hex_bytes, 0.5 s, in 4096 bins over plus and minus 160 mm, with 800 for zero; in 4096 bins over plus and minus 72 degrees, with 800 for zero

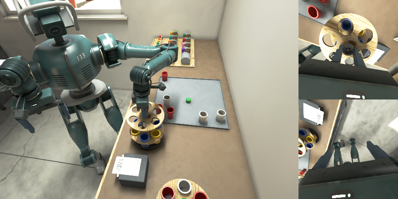R -378 443 375, 0 100 0, -89 0 -46, 110. L -57 570 514, 0 100 1, 0 1 -100, 31. Base. Camera 777, -4 69 72, 100 6 0

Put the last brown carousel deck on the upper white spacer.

8008008008008008000007FF8048BF800800800D3C800800800
